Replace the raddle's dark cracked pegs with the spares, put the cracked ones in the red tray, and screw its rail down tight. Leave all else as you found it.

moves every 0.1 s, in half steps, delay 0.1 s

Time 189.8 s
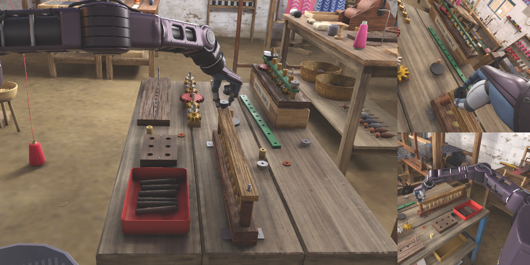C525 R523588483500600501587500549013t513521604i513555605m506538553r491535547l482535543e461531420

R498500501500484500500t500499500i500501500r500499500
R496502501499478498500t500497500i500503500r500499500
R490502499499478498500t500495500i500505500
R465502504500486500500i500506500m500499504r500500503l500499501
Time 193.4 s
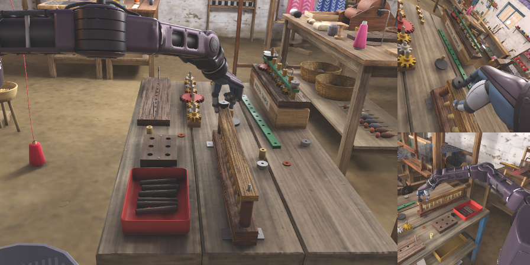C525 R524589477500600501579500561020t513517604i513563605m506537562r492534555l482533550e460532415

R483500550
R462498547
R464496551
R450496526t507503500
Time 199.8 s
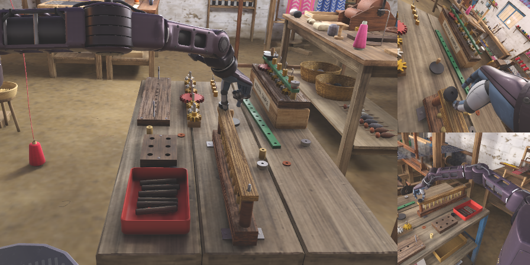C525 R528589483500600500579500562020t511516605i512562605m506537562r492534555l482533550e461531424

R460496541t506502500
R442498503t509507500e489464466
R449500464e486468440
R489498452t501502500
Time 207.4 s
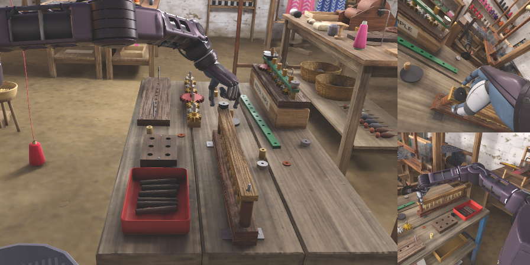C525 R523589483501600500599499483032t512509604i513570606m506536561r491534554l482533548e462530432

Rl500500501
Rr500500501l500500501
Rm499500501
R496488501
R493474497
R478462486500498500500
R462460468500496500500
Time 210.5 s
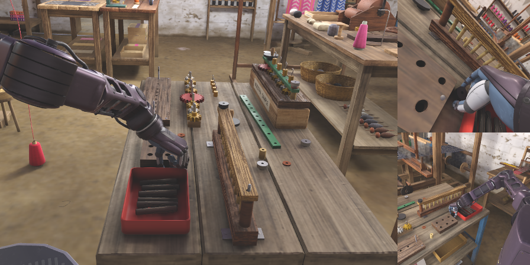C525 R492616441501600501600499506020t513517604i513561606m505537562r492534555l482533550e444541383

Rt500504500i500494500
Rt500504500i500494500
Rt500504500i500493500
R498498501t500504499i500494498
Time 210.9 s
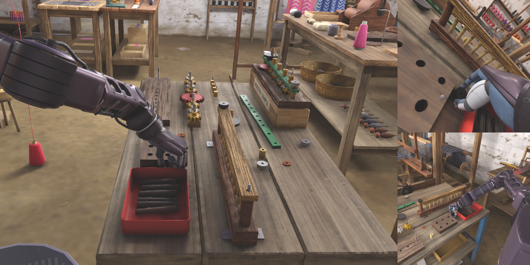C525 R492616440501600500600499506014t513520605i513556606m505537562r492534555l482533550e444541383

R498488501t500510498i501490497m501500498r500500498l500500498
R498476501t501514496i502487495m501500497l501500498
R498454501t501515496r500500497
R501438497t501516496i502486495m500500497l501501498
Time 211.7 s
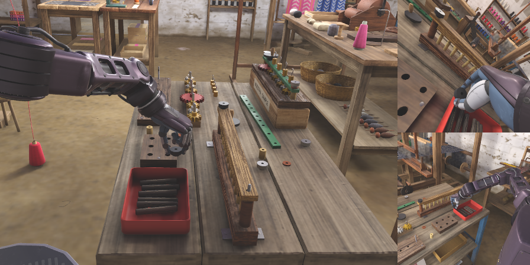C525 R494599435501600501600499506012t513521604i513554605m506537557r492534551l482533546e439537377

R544446408500514500500m500500497r500500498l500500498
R546450407498516501500
R548450406498516501500t501515496i502486496m500500498r500501498l500501498
R548450406500514500500
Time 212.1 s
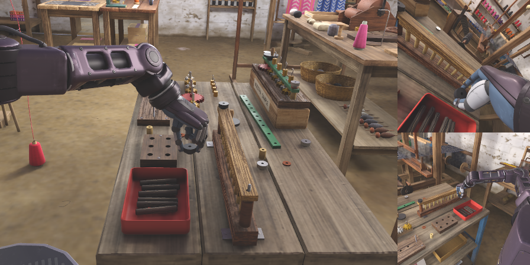C525 R503588418500600501600500497012t513520605i513554605m506537554r492534549l482533544e432536371

R550454406500514500500
R554456408499514498500m500501499r500501499
R563468414497516499500e517484515
R570480424499514498500e531478525
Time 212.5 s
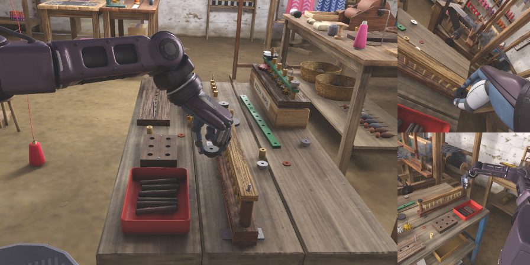C525 R513580400500600501599500488012t513521605i513554606m506537553r492535548l482534543e430536369

R567490438499510498500
R559496451499506498500
R541500468
R527500482
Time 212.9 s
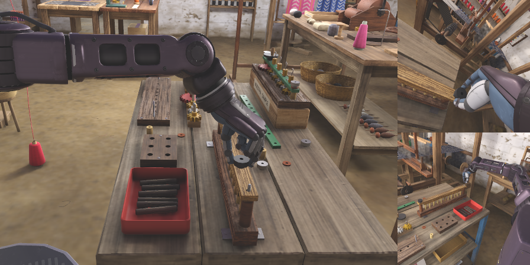C525 R525578388500600501598500482013t513521605i513554606m506538553r492535547l482534543e436532374

R512500492
hold
hold
hold
R499498503
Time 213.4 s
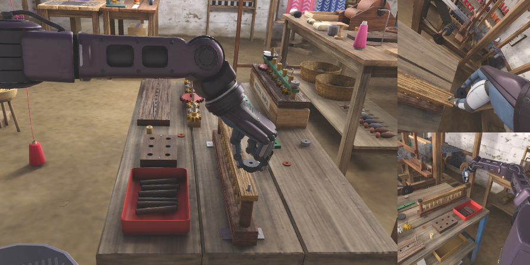C525 R528578386500600501598500481013t513521605i513554606m506538553r492535547l482534543e438532377

R503500501
R504502502
R501506502
R499508503
R498510501
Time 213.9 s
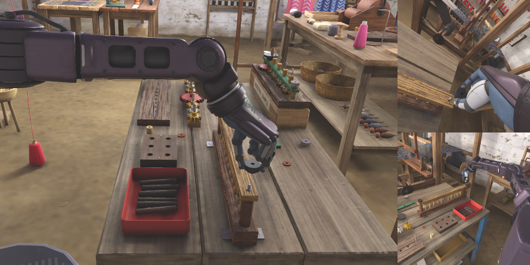C525 R529579386501600501598500481013t513521605i513554606m506538553r492535547l482534543e439532377

R498510501t500515496r499501499l500501500
R497510502
R497510502
R498510501
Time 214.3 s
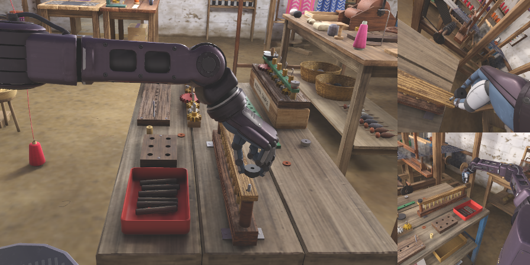C525 R529581386500600500598500481013t512521604i513554606m506538553r491536547l482535543e439533377

R498510501
R498510501
R497510502
R497510502
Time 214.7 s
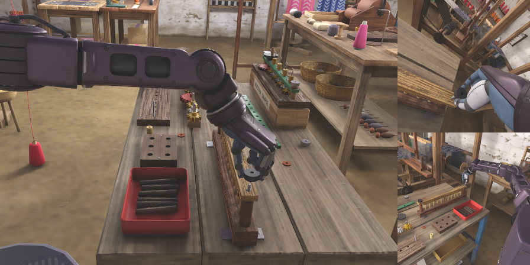C525 R529583386500600500598500481012t512521604i513554606m506538553r491536547l482535543e439533377

R498508501
R498506501
R498504501
R497504502
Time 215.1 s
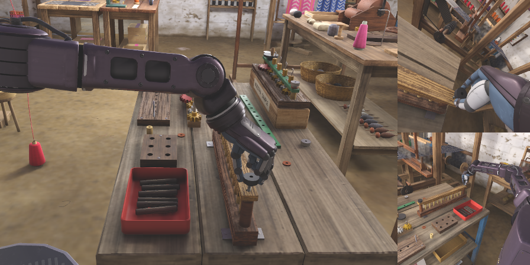C525 R529585386501600500598500481012t512521604i513554606m506538553r491536547l482535543e439534377

R497504502
R498506501
R498510501
R498510501
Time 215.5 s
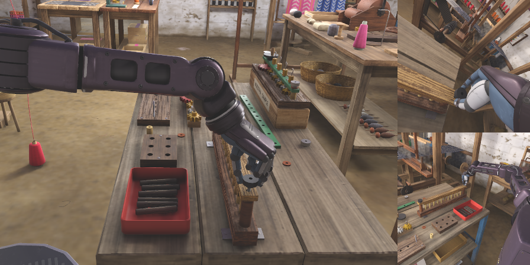C525 R529586386500600500598500481012t512521604i513554606m506538553r491536547l482535543e439534377

R498508501
hold
R498498501
hold
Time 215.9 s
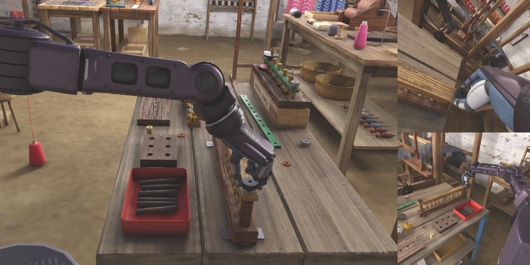C525 R529588386500600500598500481013t512521604i513554606m506538553r491536547l482535543e439535377

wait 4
R498498501500512500500t501510498i502490498
R498498501500522500500t500502500i500498500
R497500499500530500500t500498500i500501500
R495504503500528500500t500497500i499503500
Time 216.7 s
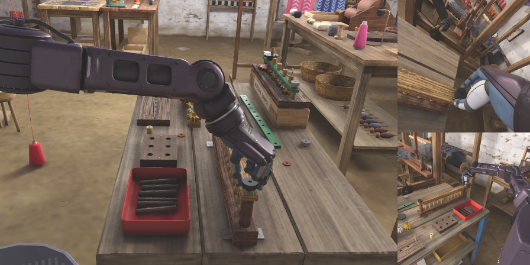C525 R529588386500600501596500473014t512520605i513555606m506538553r491536547l482535543e440534378

R485504527500520500500t501494499i500508499m500500501r500500501l500500501
R476502547t501495500i500508499m500499505r500499504l500498502
R481498522t501499500r500499503l501497503
R490496478t500501500m500500505r500498505l500499503
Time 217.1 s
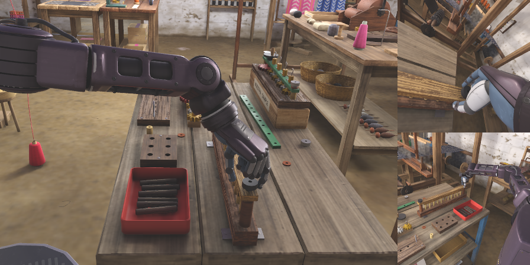C525 R526589391501600500593500462024t512515604i512565605m506537555r491536549l481534544e440534378

R481498450t500502500m499500505r500500503l500500502
R471500445i499498499r500501503l500500502
R503498450i499495499m500500503r500500502
R549496462i500495500l501500501
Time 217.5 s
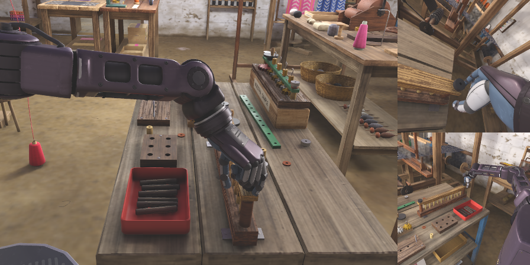C525 R523589383500600501593500462022t513516604i513565605m505537561r491535553l481533547e436535374

R554498502i500498501m500500501l501500501
R529500540r500500501l501500501
R519498554r500500501l500500501
R525496555l500500501
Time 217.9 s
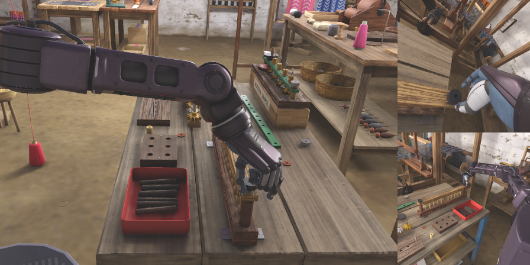C525 R531589383500600500593500462022t507515604i513562605m505537562r491535554l482533548e442535380

R495498554t508504501r500499501l500500501
R453498546t510510500
R445500503t504507500
R467496465t500502500l500500501e470500470
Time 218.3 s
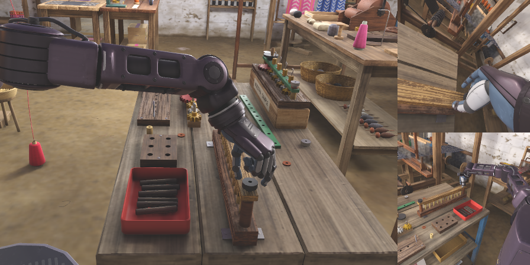C525 R528589392500600500593500463021t514516605i513562606m505537562r491534556l482533549e443534381

R474498447t498500500e472500473
R469500446
R501500451t499499500i499495499
R547496462i500495499l501500500
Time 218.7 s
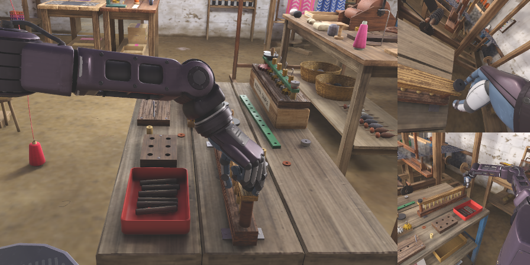C525 R523589383500600501593500462021t513517605i513564606m505537562r491534556l482533550e436534375

R556498501i500499500
R531500539
R521498556
R525496555
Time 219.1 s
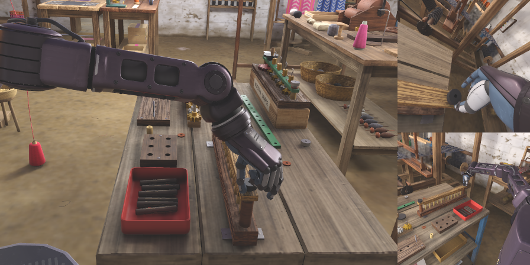C525 R531589383500600500593500462022t507515604i513562605m505537562r491534556l482533550e442534380

R495498557t509504500
R453498548t511510500
R445500503t505506500
R466496463t500501500
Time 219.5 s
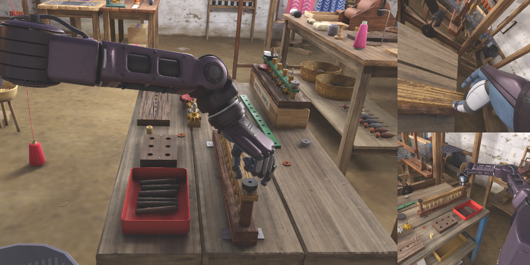C525 R528589393500600500593500463021t514516605i513562606m505537562r491534556l482533550e443533381

R473498446t498500500
R471500445
R503500450i499494499
R547496462
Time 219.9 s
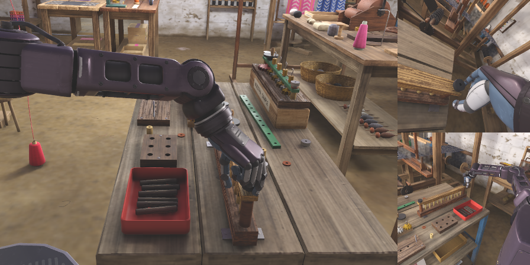C525 R523589383500600501593500462021t513517605i513564606m505537562r491534556l482533550e436535374

R554498502i500499500
R529500540
R521498556
R525496555e534492540
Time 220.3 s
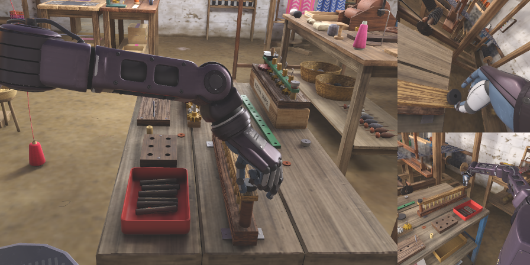C525 R531589383500600500593500462021t507516604i513562605m505537562r491534556l482533550e442534380

R495498557t509503500e506486508
R455498547t511509500
R445502503t505507500
R467496465t500502500
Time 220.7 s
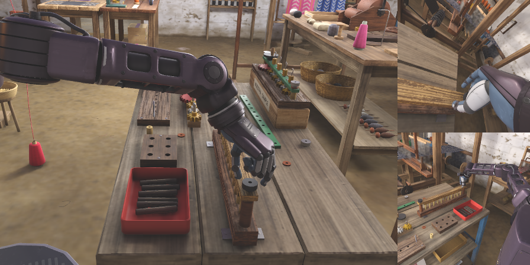C525 R528589393500600500593500463021t514516604i513562605m505537562r491534556l482533550e443532381

R474498447t498500500
R469500446
R501500451i499494499
R547496462
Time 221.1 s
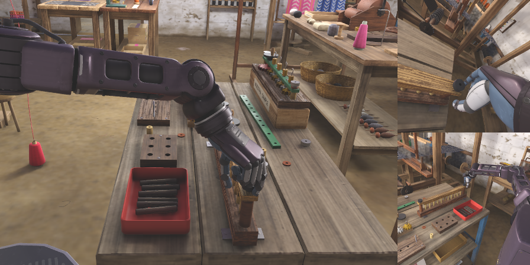C525 R523589383500600501593500462021t513517604i513564606m505537562r491534556l482533550e437534375

R556498501i500499500
R531500539
R521498556
R523496557
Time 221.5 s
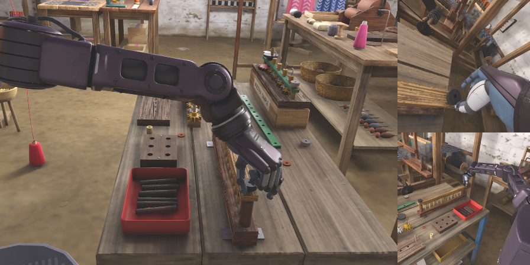C525 R531589383500600500593500462021t507516604i513562605m505537562r491534556l482533550e442533380

R495498557t509503501
R453498548t511510501
R445500503t505506500
R466498463t500502500
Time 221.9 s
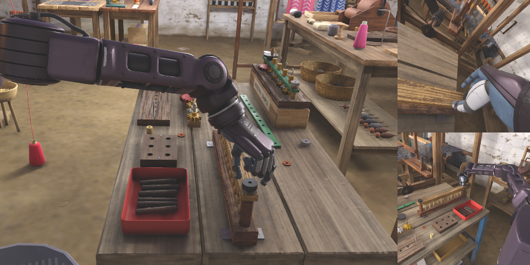C525 R528589393500600500593500463021t514516605i513562605m505537562r491534556l482533550e443533381

R474498447t498500500
R471500445
R503498450
R545498460i499494499
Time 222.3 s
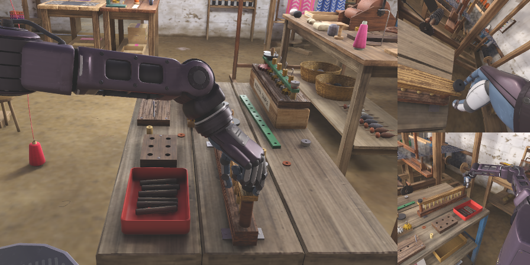C525 R523589383500600501593500462021t513517605i513564606m505537562r491534556l482533550e437534375

R554498502i500498500e551490550
R531500539e533488535
R522498555i500501500
R525496555t504500500
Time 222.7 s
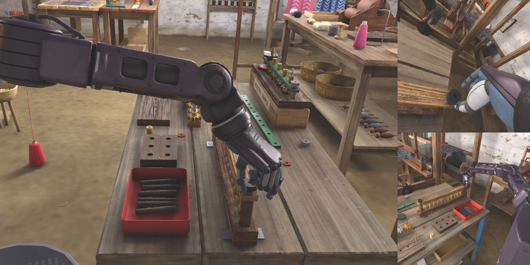C525 R531589383500600500593500462021t507516604i513562606m505537562r491534556l482533550e442533381

R493498558t509503500
R454498550t512510500e467506462
R446500505t506507499e457512450
R467496462t500502500e471510467
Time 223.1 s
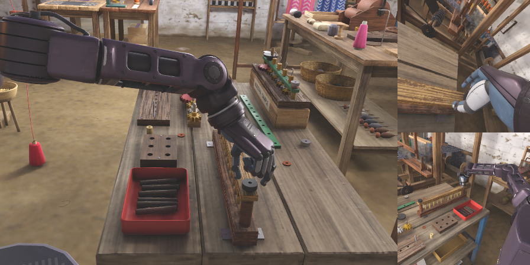C525 R528589393500600500593500463021t514516605i513563605m505537562r491534556l482533550e443532381

R473498446t498500500e470508470
R467500450i499497500
R491498479i499494500
R528496510i500493499
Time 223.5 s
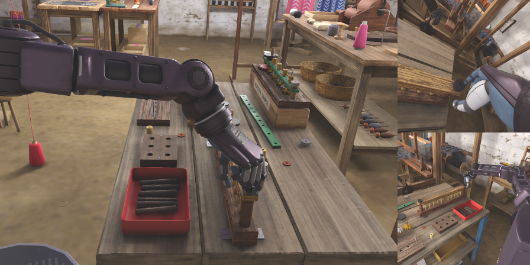C525 R523589384500600501593500462021t513517604i513564606m505537562r491534556l482533550e436534375

R540498524i500498500
Ri500501500
Ri500501500
hold
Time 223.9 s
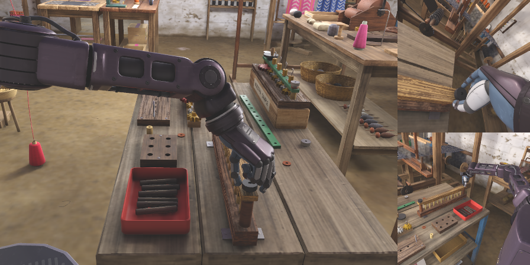C525 R528589386500600501593500462020t513517604i513562605m505537562r491534556l482533550e441533379

hold
hold
R488498529
R477498549
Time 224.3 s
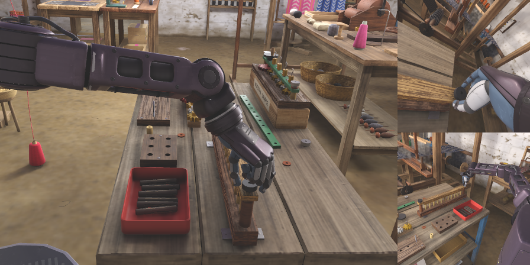C525 R528588386500600501593500462020t513517604i513562605m505537562r491534556l482533550e441534379

R482498524
R492498477
R480500448
R467500443
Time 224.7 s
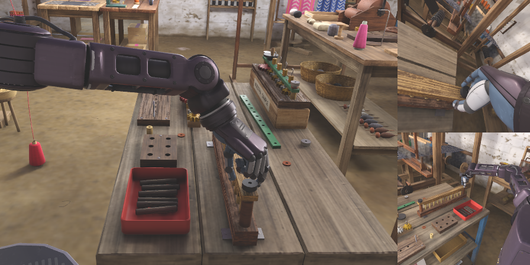C525 R526588389501600501593500463021t513517604i514565605m505537562r491534556l482533550e440534378

R499498448i499494500
R548496461
R557498503i500499500
R532500541
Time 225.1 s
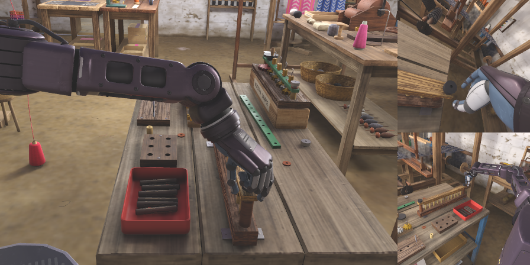C525 R529588379500600501593500462020t513517604i513561606m505537562r491534556l482533550e439534377

R521498556
R525496555
R495498557t509503501e506488508
R455500547t511510500
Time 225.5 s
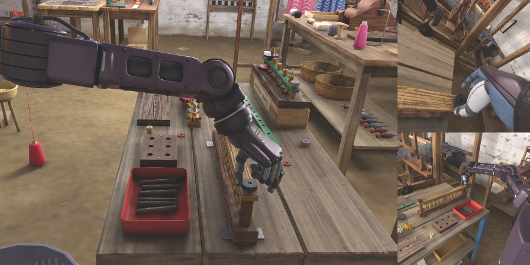C525 R533588388500600501593500462028t508509604i513562605m505537562r491534556l482533550e444534383

R446500502t504506500
R467496462t500502500
R473498446t498500500
R469502446t498499500
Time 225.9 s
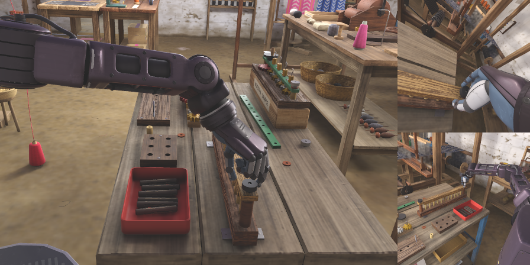C525 R526588389501600501593499463021t514517605i514565606m505537562r491534556l482533550e440533378

R501498451
R548496463i499495500
R554498502i500499500
R531500539
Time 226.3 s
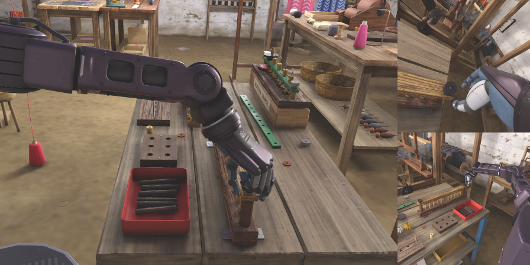C525 R529588380500600501593500462020t513517605i512562605m505537562r491534556l482533550e439534377

R521498556
R525496555
R495498557t509504500
R453498548t511510500
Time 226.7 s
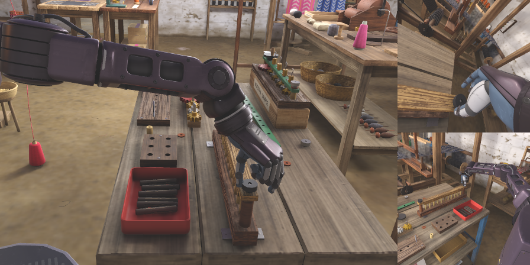C525 R533588388500600501593500463029t507508604i513562605m505537562r491534556l482533550e445533383

R443500505t505507500
R466498463t500502500
R473498446t498500500
R469500443t498499500
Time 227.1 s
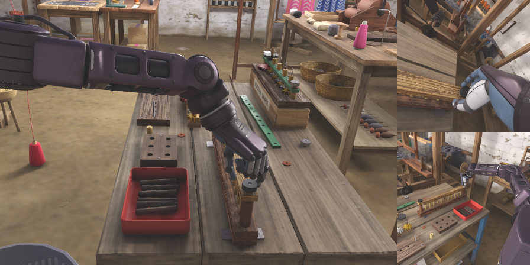C525 R526588389501600501593499463021t514518604i514566606m505537562r491534556l482533550e440533378

R501498451e499498498
R547498462i499494499
R556498501i500499500
R531500539
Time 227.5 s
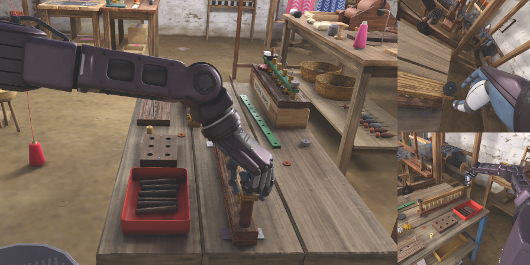C525 R529588380500600501593500462020t513517604i513562605m505537562r491534556l482533550e439533377

R521498556
R523496557
R493498558t509503501
R455498552t513509501
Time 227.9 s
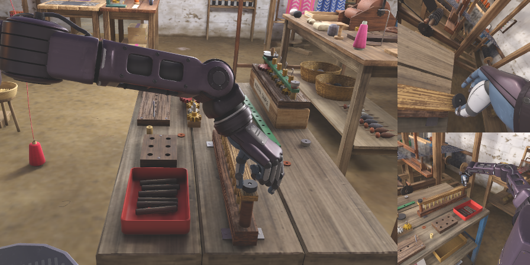C525 R532588387500600500593500462030t503507604i513562605m505537562r491534556l482533550e445533383

R447500507
R468498463t501502500
R473498446t498500500
R468500445
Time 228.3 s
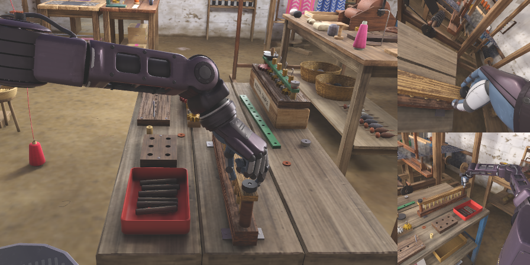C525 R526588390501600501593499463020t515517605i515563606m505537562r491534556l482533550e440532378

R499500441
R544498454500502500500i498492499
R553498500i499498500
R532500544
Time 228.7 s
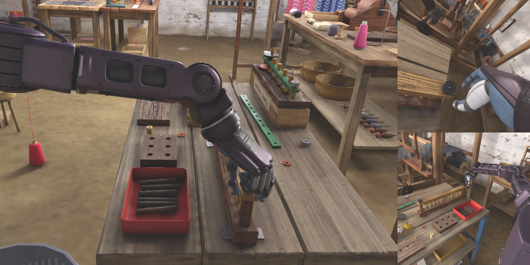C525 R528588379500600501593500462020t513517605i513562605m505537562r491534556l482533550e439534377

R522498558
R527496552
R504496528t509502500
R474496508t516506501
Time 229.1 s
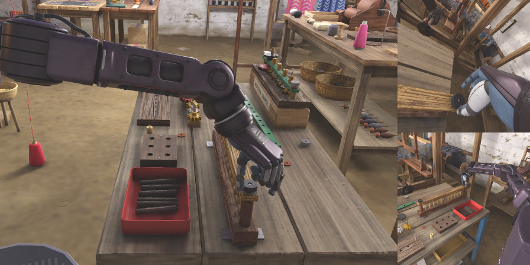C525 R532589386500600500593500462028t498509603i512563606m505537562r491534556l482533550e445533383

R466496496t520510501
Rt512509499
R492500498t500502500
Rt495499500
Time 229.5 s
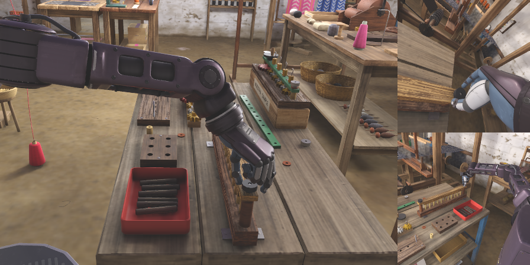C525 R528588386501600500593499462018t518519604i512563606m505537562r491534556l482533550e441533379

hold
R498498501500496500500t497504500i500493500
R498498501500488500500
R497500499500486500500i500493500
